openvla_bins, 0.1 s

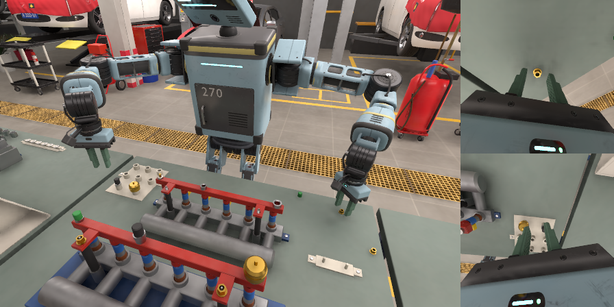R -430 34 801, -1 85 53, -100 0 -2, 28. L 397 190 841, -1 85 53, -29 -51 81, 41. Base. Camera 1486, 0 -84 -54

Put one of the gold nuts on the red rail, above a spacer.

128 128 128 128 128 128 64 128 129 129 128 128 128 94 128 128 128
